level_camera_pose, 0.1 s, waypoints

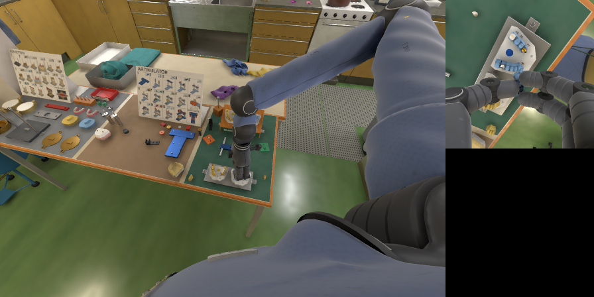R 64 688 409, -2 100 0, 25 0 -97, 0, tips 0 -12 159, 15 8 160, -15 8 160. Base. Head -20 52. Camera 798, 0 79 61, 100 0 0
R516672352498600500525500403000t500500500i500500500m500500500 B500500500 E500500

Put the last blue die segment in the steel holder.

R519677351499600499516500401000t500504498i500497499m500497499 B500500499 E503500
